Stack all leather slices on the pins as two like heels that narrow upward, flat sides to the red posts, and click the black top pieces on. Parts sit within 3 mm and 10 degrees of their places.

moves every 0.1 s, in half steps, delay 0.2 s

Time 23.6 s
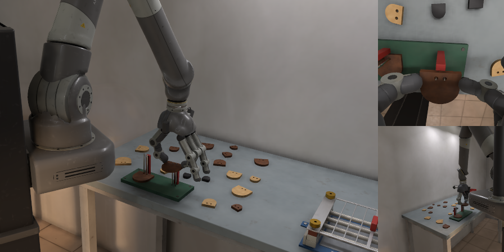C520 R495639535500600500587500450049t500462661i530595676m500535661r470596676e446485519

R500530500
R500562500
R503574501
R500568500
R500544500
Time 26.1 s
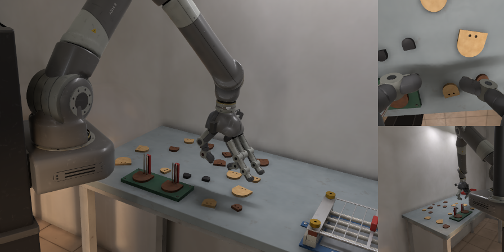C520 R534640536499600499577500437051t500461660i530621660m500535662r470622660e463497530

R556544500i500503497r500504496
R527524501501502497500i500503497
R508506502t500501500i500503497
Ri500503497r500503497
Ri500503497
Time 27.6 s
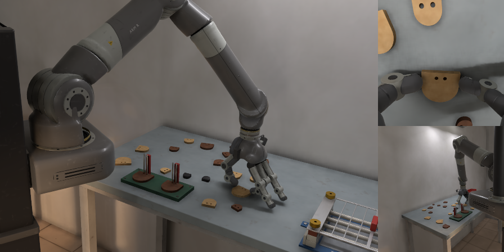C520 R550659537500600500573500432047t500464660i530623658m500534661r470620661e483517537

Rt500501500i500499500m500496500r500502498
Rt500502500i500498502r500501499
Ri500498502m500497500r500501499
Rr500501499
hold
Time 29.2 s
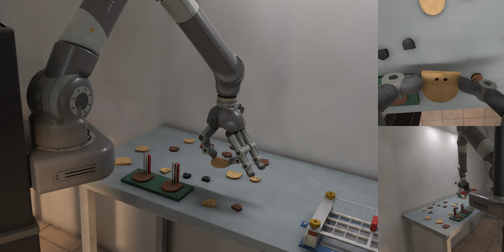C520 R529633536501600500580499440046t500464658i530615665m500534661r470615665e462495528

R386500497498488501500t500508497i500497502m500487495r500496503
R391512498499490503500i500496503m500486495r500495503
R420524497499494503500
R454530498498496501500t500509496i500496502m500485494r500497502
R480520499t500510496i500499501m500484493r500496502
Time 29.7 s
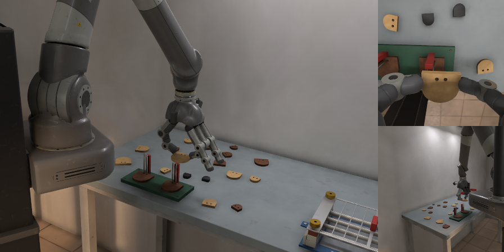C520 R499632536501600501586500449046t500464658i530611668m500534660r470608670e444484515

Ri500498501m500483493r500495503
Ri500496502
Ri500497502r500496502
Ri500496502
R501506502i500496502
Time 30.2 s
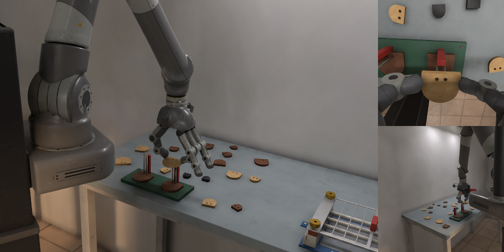C520 R495635535501600500586499450046t500464658i530605672m500534660r470602674e443484516

R500510500501500502500i500497501r500497501
R500512500i500497502
R500512500i500496502r500497501
R500512500
R500512500i500499500r500498501
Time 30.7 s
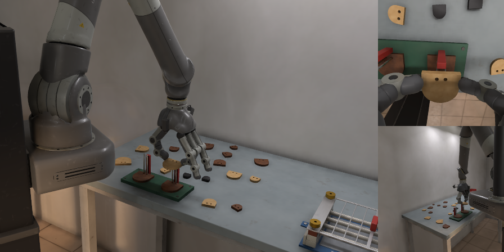C520 R495637535500600500586500450046t500464658i530601674m500534660r470597675e445485517

R500508500i500499500
Ri500498501
hold
hold
R500526500
R500554500
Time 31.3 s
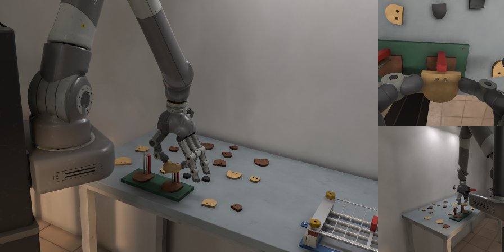C520 R495640535500600500586500450046t500464658i530596676m500534660r470595676e446486519

R503566501
R500560500
R500538500
R500516500t500508497m500487495
Rt500503499m500495499
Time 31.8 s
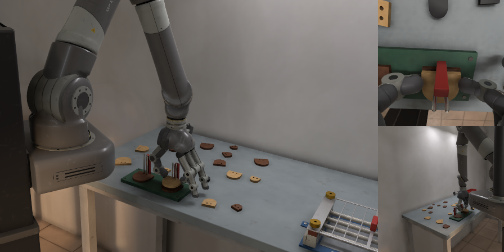C520 R495653535500600500586500450046t500464658i530596676m500534660r470595676e456493527

Rt500500501m500501501
R500500500t500499502m500502501
hold
hold
R500482500e476492500
R500458500e456478489
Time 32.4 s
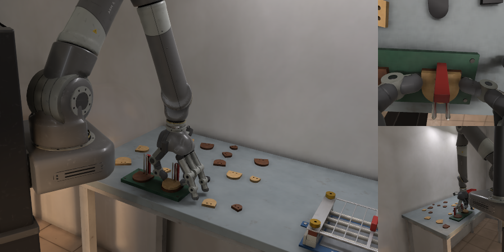C520 R495654536500600500586500450049t500463660i530596676m500535661r470595676e458494528

R498428501t500500499i500512493m500501501r500513494e438462467
R495410503500498500500i500517490r500517491e428454445
R476418519498490501500i500516490r500517490e431460443
R454442539497482499500t500499500i500516489r500512491
R435472560497472499500i500513490r500511491
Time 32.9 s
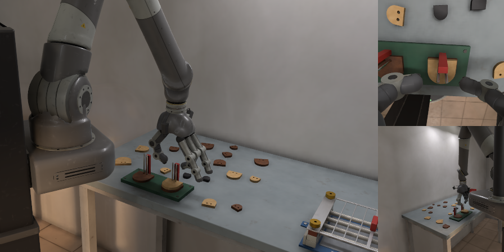C520 R494638536500600501587501451050t500463660i530608669m500536662r470608670e446486520

R419498573498464501500i500510492r500511491
R414518579498460501500
R413528578500458500500
R414536577501460502500
R418540574501460502500
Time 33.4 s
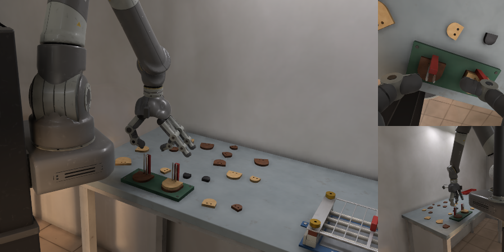C520 R474635554500600499598499480051t500462660i530624658m500536662r470624658e433483517

R420546570501462502500
R425548567503466501500
R443544552503478501500
R464536532501490502500
R483520514501496502500
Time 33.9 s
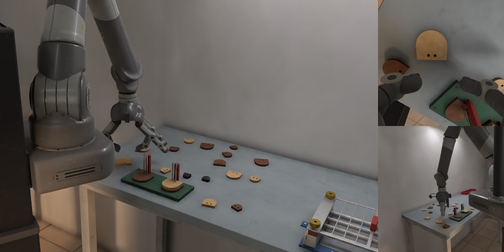C520 R452647573501600499599499515051t500462660i530624657m500536662r470624657e426491531

R496506505
hold
hold
R502516499501502502500
R501532497501504502500
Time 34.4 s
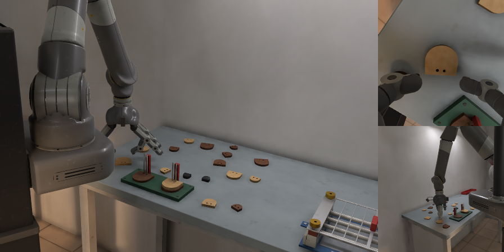C520 R449651577500600500598500518051t500462660i530624657m500536662r470624657e425494537

R502532499500504500500
R500524500
R499518498
R500514500t500505498m500495498
R500512500
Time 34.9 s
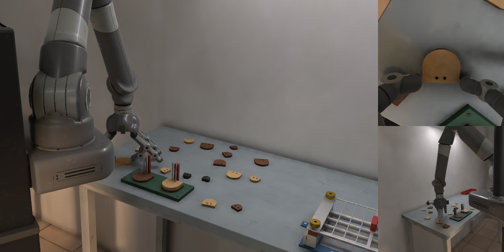C520 R449657576500600500599500515051t500462660i530624657m500536662r470624657e427498541

R500510500
Rt500499501m500498500
R502502499t500502500i500498502m500494498r500497502
Rt500502500i500495504r500496504
Ri500494505r500494505
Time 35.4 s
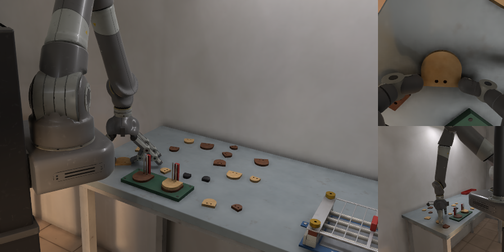C520 R449659576500600500599500515047t500464659i530624657m500533660r470624657e428500543

Ri500495504m500495499r500494505
Ri500495504r500496503
R500498500r500497502
R499480498500494500500
R499458498500484500500t500504499i500498501m500495499r500498501
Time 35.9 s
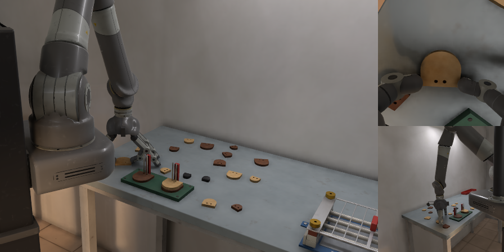C520 R449659576500600500599500515047t500463659i530617664m500533660r470617664e428500543

R504432495500452500500i500497502m500494498r500497502
R506416491500420500500
R513414486500404500500t500505498i500496503m500492498r500496503
R516418481500398500500t500506497i500496503m500491497r500496503e518456421
R522428475499400498500i500495503m500490497r500495503
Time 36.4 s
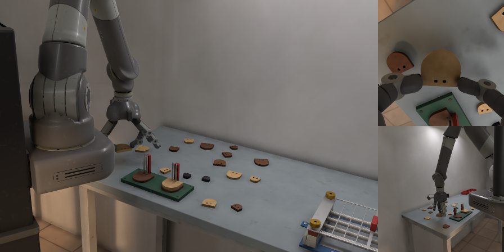C520 R450643575500600501582500557046t500463659i530613666m500533660r470613666e429490531

R526436470497406499500t500507497m500489496r500495503
R531448464497410499500i500496502r500495503
R535460459498416501500t500508497i500496502m500488496r500496502
R535472456498418501500i500496503m500487495r500496502
R537488452499420498500t500509496i500495503m500486495r500496502
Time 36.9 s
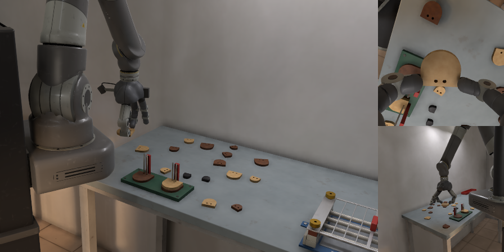C520 R457625567500600501505499600046t500463659i530606670m500533660r470606670e434480510

R539500451499420498500t500510496i500495502m500485494r500496502
R539518454498420501500i500496502r500496503
R536538458498420501500t500511496i500496502m500484494r500495503
R529548465499428498500
R518550477499452498500i500496502r500496502
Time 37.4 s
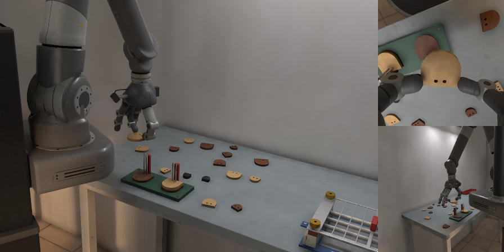C520 R467626554499600500434499575046t500463659i530600674m500533660r470600674e438478500

R508542487500478500500
R502522496502492499500
R502504499
hold
hold
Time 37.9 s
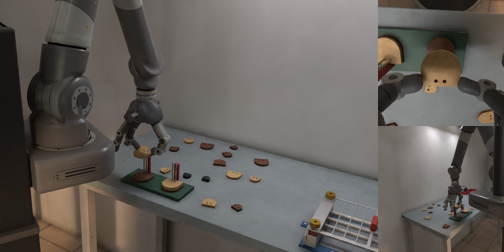C520 R470636549500600500414500550046t500463659i530596676m500533660r470596676e444481508

R501502502
hold
R500504500
R500508500
R502510499
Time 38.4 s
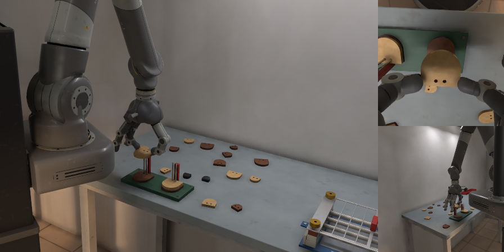C520 R471636550500600500414500550046t500463659i530596676m500533660r470596676e444481508

R502510499
R500510500
R500512500
R500508500
hold
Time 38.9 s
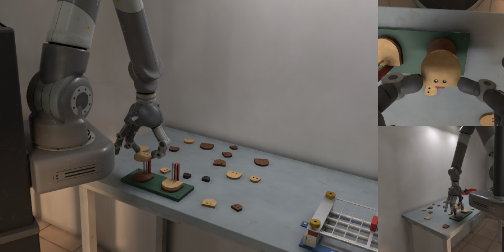C520 R471639550500600500414500551046t500463659i530596676m500533660r470596676e446482510

hold
R500528500e509514530
R500554500
R501564502
R500558500
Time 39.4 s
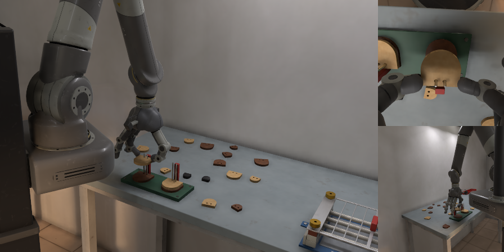C520 R471643549500600500414500551046t500463659i530596676m500533660r470596676e447483514

R500540500
R500518500t500508497i500499500m500488496r500499500
Rt500503499m500496499
R500500500t500499501i500501500m500501500r500501500
Rt500498503i500501500m500502500r500501500
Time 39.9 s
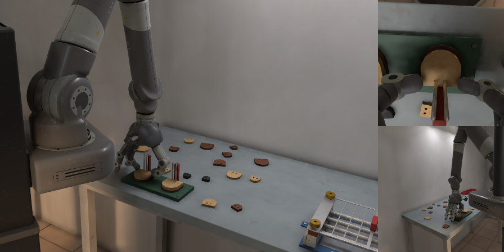C520 R471654550500600500414500551046t500463659i530595676m500533660r470595676e454491525

hold
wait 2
R500478500
R500454500
R500428500t500501498i500512494m500502502r500512494
R508412502i500517490r500517490
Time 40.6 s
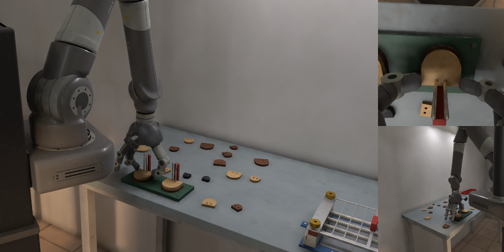C520 R471653550500600500414500551050t500461662i530596676m500535660r470596676e453490524

R539422514498498501500i500521487r500516490
R572446530498494501500i500515490r500513491
R600472545498488501500i500511491m500499500r500513490
R613490551498486501500i500507494r500510492e547526540
R617502550500486500500
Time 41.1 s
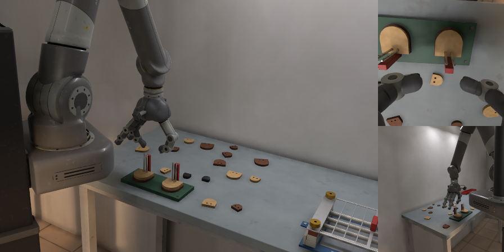C520 R479633553500600501413500549051t500462660i530617663m500537662r470614665e447482509

R616508548501484497500
R616512548501484497500r500501499
R615516549500484500500
R615520549502484499500
R615522549501484497500r500502498e565562538
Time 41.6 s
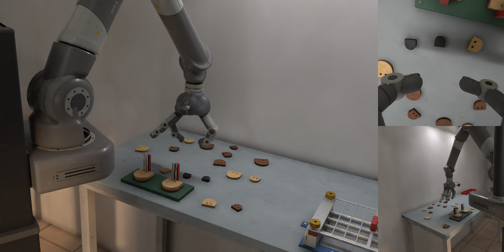C520 R510633567500600500406500535050t500462660i530625657m500536662r470624658e463491520

R613524551502484499500e565568538
R613526551502484499500e566574532
R614528548503484498500e565582528
R611530547502484496500e564590526
R601530544501486497500e560596524
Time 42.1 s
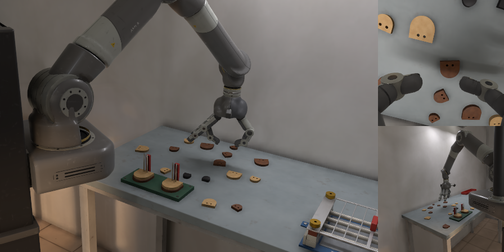C520 R542639581499600499402499520050t500462660i530625657m500536662r470623659e483510530

R593532543502488499500e551600521
R579530533503492498500
R560528527
R536520517
R515510507501500497500
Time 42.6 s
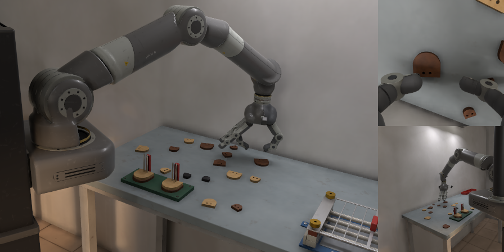C520 R569648592499600500400499508050t500462660i530624657m500536662r470623659e499537537

hold
hold
hold
hold
hold
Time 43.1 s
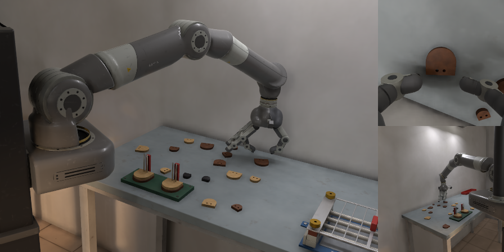C520 R573651594500600500400500507050t500462660i530624657m500536662r470623659e501545538

R499498503
hold
hold
R499504498
R499518498
R499532498500498500500
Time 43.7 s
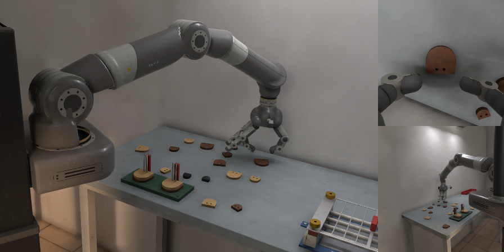C520 R573650594500600500400500508050t500462660i530624657m500536662r470623659e501545538

R499532498
R502522499
R500518500
R500516500t500504498m500496498r500502498
R500512500t500511498m500489498
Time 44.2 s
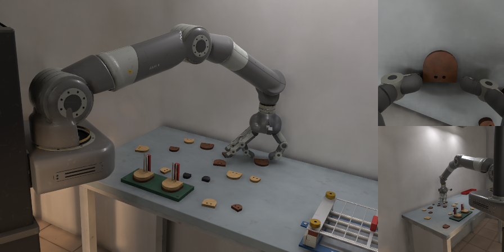C520 R573657594500600500400500507050t500462660i530624657m500536662r470623659e502548538

R500508500t500502499m500496499r500501499
Rt500501499i500496503m500497499r500498501
Rt500500499i500495504m500498499r500497502
R499504498r500498502
Rt500503498i500494504m500496498r500499501
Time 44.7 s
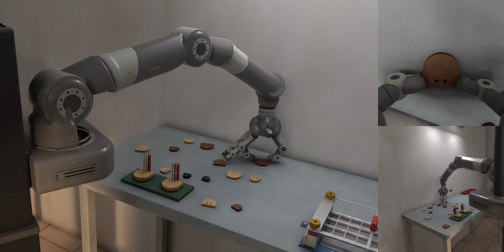C520 R573659594500600500400500507043t500466659i530623658m500532661r470622660e502550538

Rt500504498i500494505r500499501
Rt500507498i500494505m500492497r500498502
R500500500i500495504r500497503
R497484499t500507498m500490497r500496503
R491462497499502498500t500507497m500489496r500495504
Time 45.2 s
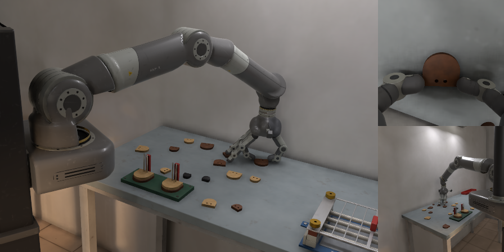C520 R573659594499600501400499507043t500465658i530615665m500532660r470620661e502550538

R469436487499508498500t500508497i500497502m500488496r500497502
R444420476499514498500
R424424468500518500500t500509497i500496502m500487495r500500499
R411438460498520501500i500496502m500486494r500501499
R400452455498520501500t500510496i500495503m500485494e431396477
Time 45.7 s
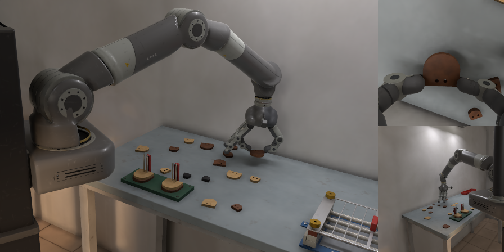C520 R566647591500600500401500512043t500466659i530610668m500532661r470611668e497533536

R389460453498522501500i500494503m500484494r500503498e425404476
R384468452499524503500i500493503m500483493r500503498e425414472
R384474449499524503500t500511495i500494503r500502499
R383480447497522502500i500495502m500482492
R381484448497522502500
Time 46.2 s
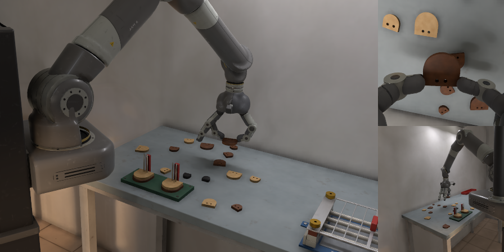C520 R538634579501600501405501532043t500466659i530601673m500532661r470608670e478505528

R380488450498520501500i500497502r500499500
R381492448499514503500
R381496448499508503500i500498501r500498501
R383500450r500494503
R383508450
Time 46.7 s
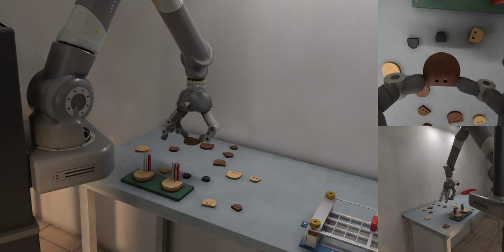C520 R506630565501600501413500550043t500466659i530596676m500532661r470607670e458488517

R385514451r500494503
R405520459r500494503
R435524472
R465522485r500495502
R487510495
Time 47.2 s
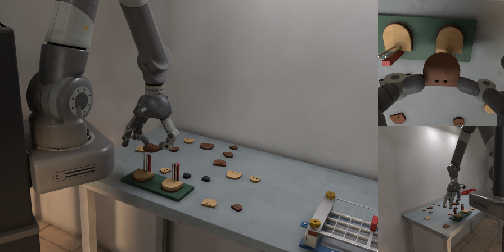C520 R475633552501600501414500551043t500466659i530594676m500532661r470600674e445481507

hold
hold
R502500499498500501500
hold
hold
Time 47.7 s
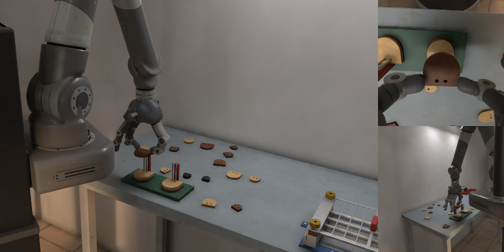C520 R470635550500600501414500551043t500466659i530594676m500532661r470595676e444481507

R503502501
R503504501
hold
R500502500
R500504500
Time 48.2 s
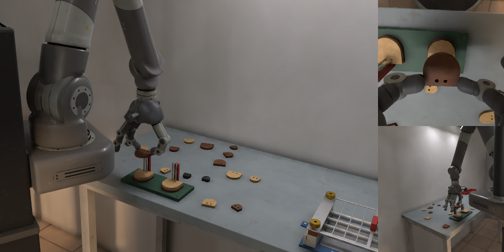C520 R471636550500600500414500551043t500466659i530594676m500532661r470595676e445481508

R500506500e496502508
R500508500
R500508500
R502512499
R500512500
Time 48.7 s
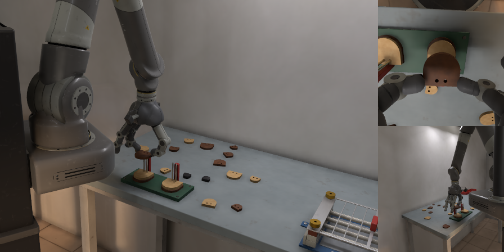C520 R471637550500600500414500551043t500466659i530594676m500532661r470595676e444482510

R500508500
R500502500
hold
hold
R500522500
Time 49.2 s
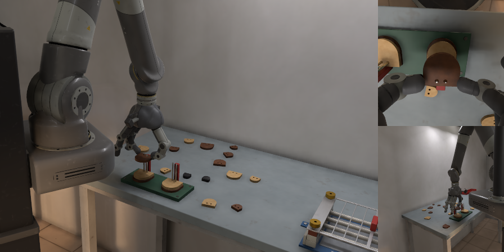C520 R471640550500600500414500551043t500466659i530594676m500532661r470595676e446483512

R500546500
R500556500
R500552500
R500534500
R500516500t500509497m500486495r500499500
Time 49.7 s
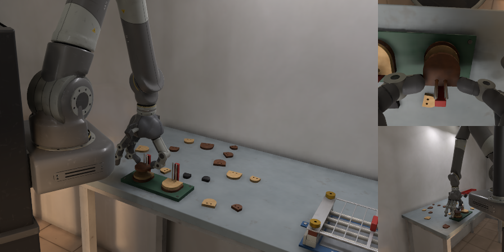C520 R471649550500600499414500551043t500466659i530594676m500532661r470595676e450487519

Rt500503499m500495499r500499500
R500500500t500499500m500501501r500501500
Rt500498500m500503501r500501500
Rt500496500m500504502
Rt500495501m500505503
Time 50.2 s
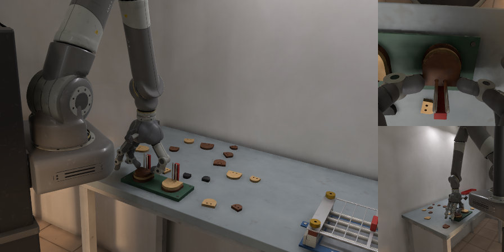C520 R471652550500600500414500551043t500465659i530594676m500532661r470595676e453490523

Rt500496502i500513494m500503501r500512494
Rt500499501i500517491m500501500r500517491
Ri500517490r500517490
R499490498i500516489r500515489
R499472498i500514490r500512490
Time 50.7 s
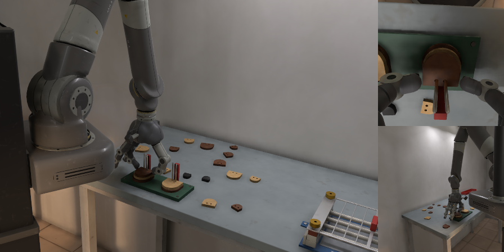C520 R471652550500600500414500551052t500461660i530607670m500536663r470608670e453490523

R501442502i500510492r500510492
R503412505500504500500
R514404520500520500500i500502498
R534416545498548501500i500503497
R551444570495572503500
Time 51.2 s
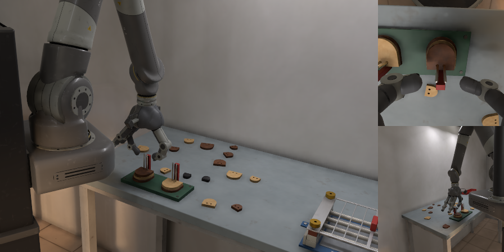C520 R472637550500600501415500553051t500462660i530622659m500536663r470624657e446483512

R560474583493586507500e514522559
R562494586494594512500i500504496e526536579
R562504586496594512500e533542579
R563512583499594513500e537546571
R560518580504594512500e537546564
